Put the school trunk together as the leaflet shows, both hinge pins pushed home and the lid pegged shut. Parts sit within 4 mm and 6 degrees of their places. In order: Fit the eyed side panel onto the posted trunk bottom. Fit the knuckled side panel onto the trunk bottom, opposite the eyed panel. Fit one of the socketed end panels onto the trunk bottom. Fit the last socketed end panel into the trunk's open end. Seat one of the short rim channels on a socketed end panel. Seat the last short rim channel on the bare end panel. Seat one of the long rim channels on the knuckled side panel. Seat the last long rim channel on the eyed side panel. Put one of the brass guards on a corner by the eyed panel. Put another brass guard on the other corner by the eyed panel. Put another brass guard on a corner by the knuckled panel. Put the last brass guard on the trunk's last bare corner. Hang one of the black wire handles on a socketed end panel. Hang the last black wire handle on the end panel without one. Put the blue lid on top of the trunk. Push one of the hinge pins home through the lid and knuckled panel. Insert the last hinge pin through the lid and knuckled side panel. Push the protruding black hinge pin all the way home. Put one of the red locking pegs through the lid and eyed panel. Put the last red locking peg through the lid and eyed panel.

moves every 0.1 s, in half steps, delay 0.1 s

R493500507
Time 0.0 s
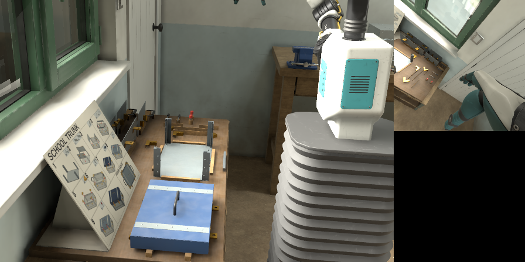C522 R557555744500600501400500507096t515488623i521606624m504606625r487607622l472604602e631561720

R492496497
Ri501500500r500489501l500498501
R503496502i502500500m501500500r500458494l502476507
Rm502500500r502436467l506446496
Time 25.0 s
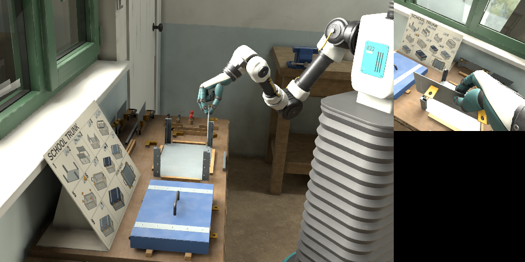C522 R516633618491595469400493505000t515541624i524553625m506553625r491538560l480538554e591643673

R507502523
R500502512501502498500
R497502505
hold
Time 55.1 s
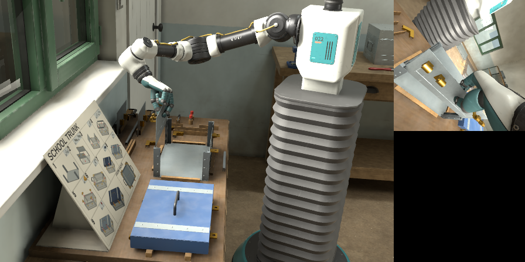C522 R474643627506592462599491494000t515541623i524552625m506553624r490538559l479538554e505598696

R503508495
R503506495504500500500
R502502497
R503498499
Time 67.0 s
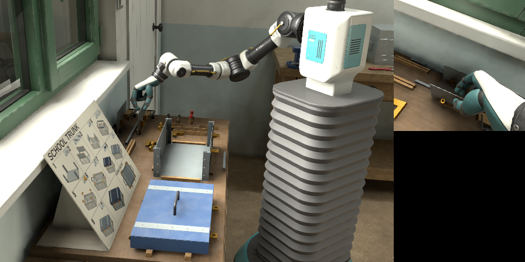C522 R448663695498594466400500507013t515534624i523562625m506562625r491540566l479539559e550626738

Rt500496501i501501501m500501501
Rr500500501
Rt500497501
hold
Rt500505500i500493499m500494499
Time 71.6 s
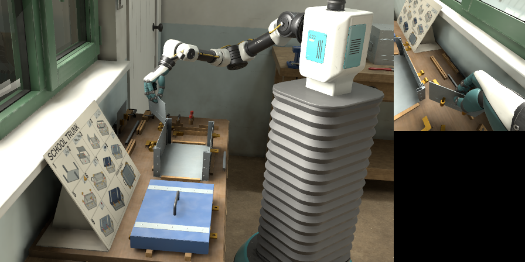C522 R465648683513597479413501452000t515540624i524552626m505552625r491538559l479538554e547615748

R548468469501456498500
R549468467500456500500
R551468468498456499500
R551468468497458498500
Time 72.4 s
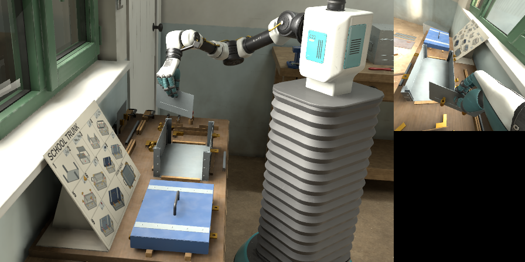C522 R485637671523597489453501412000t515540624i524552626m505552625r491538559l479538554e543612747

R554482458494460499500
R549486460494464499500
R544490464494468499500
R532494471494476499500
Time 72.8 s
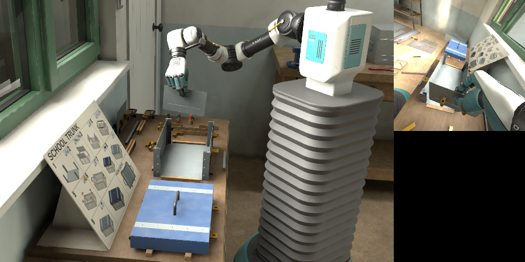C522 R495634663526596492481497402000t515540624i524552626m505552625r491538559l479538554e541618738

R525496478496482500500
R515496488497490501500
hold
R504496498
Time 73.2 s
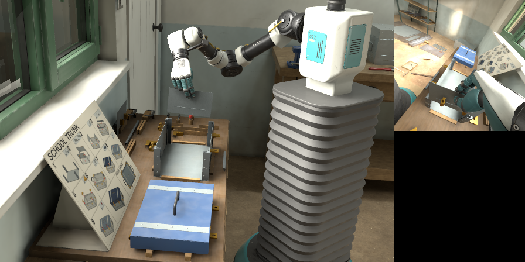C522 R499634659527596493492495400000t515540624i524552626m505552625r491538559l479538554e541620735

hold
hold
R504500498
R506504499497504501500
R508506498496504500500
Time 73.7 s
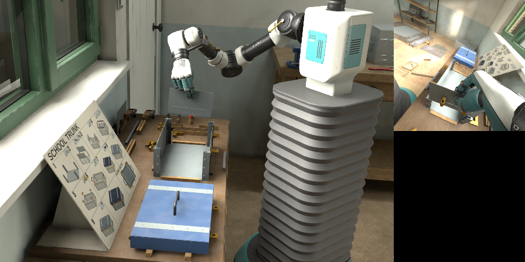C522 R500634659527596492492494400000t515540624i524552626m505552625r491538559l479538554e541620735

R508506498496504500500
R507506497
R504506498
R501508498
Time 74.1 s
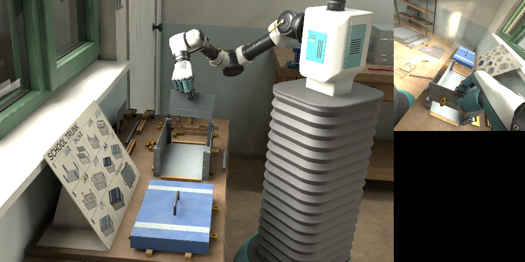C522 R501636659527596489490492401000t515540624i524552626m505552625r491538559l479538554e543620738

R501512498
R506510499
R510504499
R503502499500502496500
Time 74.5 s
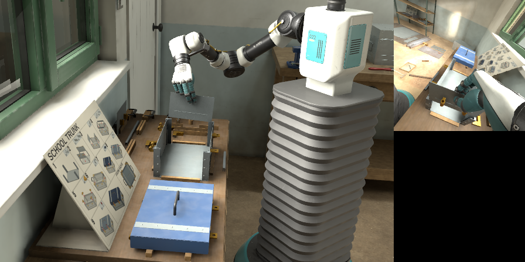C522 R501638659528595489489492401000t515540624i524552626m505552625r491538559l479538554e544621737

R496506500499502490500
R492510497499500490500
R496510500500498493500
hold
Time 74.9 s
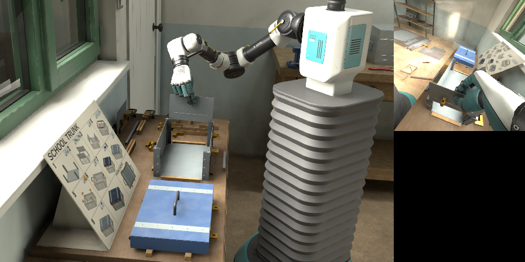C522 R500640659532594489489492401000t515540624i524552626m505552625r491538559l479538554e544623735

hold
R506498499500500500500
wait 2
R506502499
R506506499
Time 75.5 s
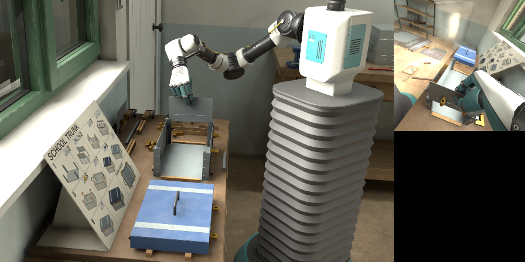C522 R499640659533594488489492401000t515540624i524552626m505552625r491538559l479538554e544623735

R507510500
R507510500
R506494499500500500500
hold
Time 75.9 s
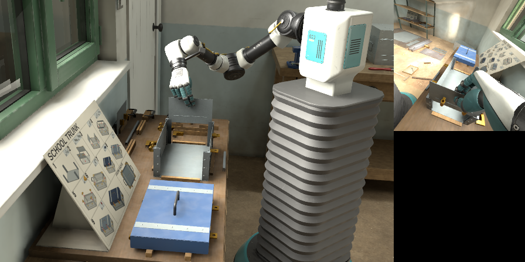C522 R500642659534593489489492401000t515540624i524552626m505552625r491538559l479538554e544624735

hold
hold
hold
hold
R504482500
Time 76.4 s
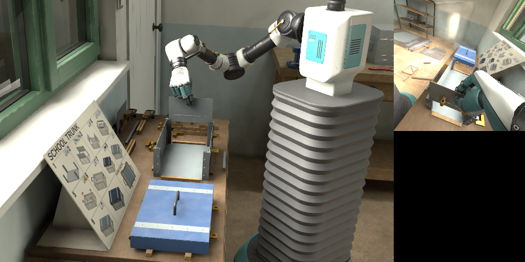C522 R499641659533594488488492401000t515540624i524552626m505552625r491538559l479538554e544623735

R504470500
R506464499
R504472498
R503482499
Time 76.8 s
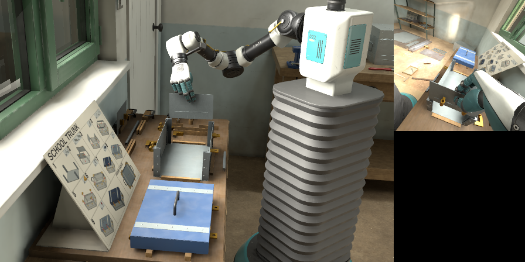C522 R500636659533594488488492401000t515540624i524552626m505552625r491538559l479538554e543621736

hold
hold
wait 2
R506494499500500507500
R510492499502500513500
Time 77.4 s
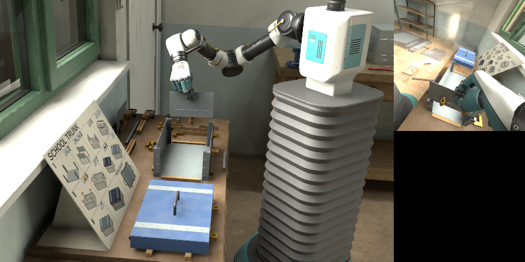C522 R500635659533594488488492401000t515540624i524552626m505552625r491538559l479538554e542620737

R512492500503500518500
R510494499504500517500
R507498497
R504506498
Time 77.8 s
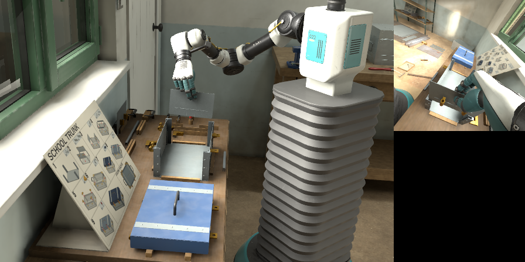C522 R501635659524597490489492401000t515540624i524552626m505552625r491538559l479538554e543619739

R503508499
R501508498
R501508498
R504510498
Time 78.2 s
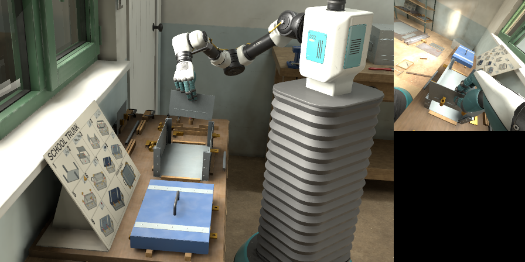C522 R501636659523597490489492401000t515540624i524552626m505552625r491538559l479538554e544620739

R507508500
R508504498
R503504499500500496500
R496508500499500490500
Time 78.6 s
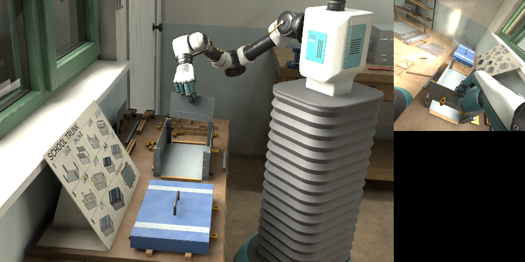C522 R501638659523597490489492401000t515540624i524552626m505552625r491538559l479538554e545621740

R494512499499500490500
R497512498500500493500
hold
hold
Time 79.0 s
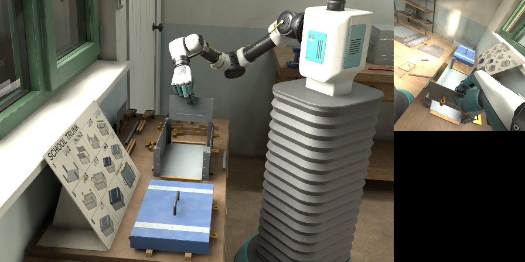C522 R500641659528595490489492401000t515540624i524552626m505552625r491538559l479538554e545623737

hold
hold
R503514499
R503532499
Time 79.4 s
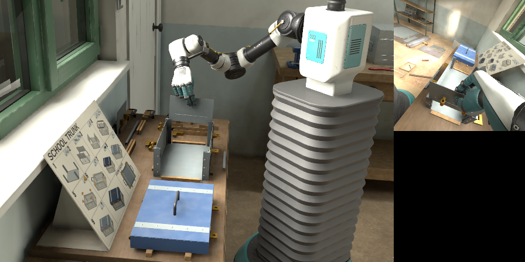C522 R500641659528595490489493401000t515540624i524552626m505552625r491538559l479538554e545623737

R503548499
R503552499
R503556499
R503554499
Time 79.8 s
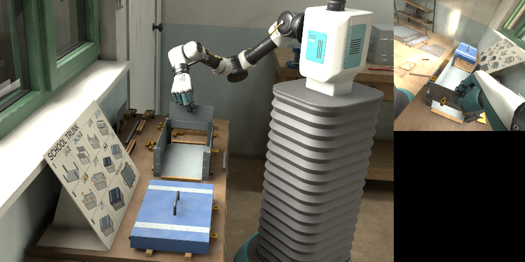C522 R500649659528595490489493401000t515540624i524552626m505552625r491538559l479538554e548627735

R504554498
R504552498
R504544498
R506532499
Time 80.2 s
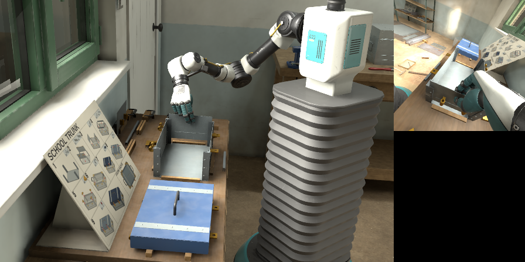C522 R500660659528595490489493401000t515540624i524552626m505552625r491538559l479538554e552632732

R504516500
R503504499500500500500
hold
hold
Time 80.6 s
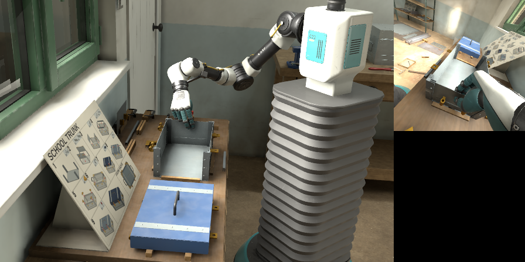C522 R500665659528595490489493401000t515540624i524552626m505552625r491538559l479538554e553633730

R506498499
Rt502508497i499496498m500496498
R503496499t501500500i500499500m500499500
R503494499t500498500i500502500m500502500
Rt500496500i500504500m500504500
R503494499t500493500i500513501m500508500r500500502l500500501
R503494499t501493500i500509499m500507500r500501504l500500503
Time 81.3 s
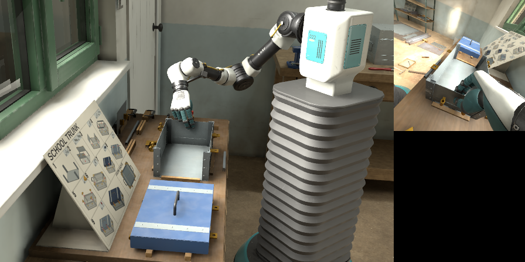C522 R500665659529595490489493401002t514538624i524554626m506554625r491538559l479538554e553633730

R503486499t500497500i500505499r500500503
R503472499i500499499m501501500r499502504
R503464499l500500501
R501464498t500500501r500501503l500500501
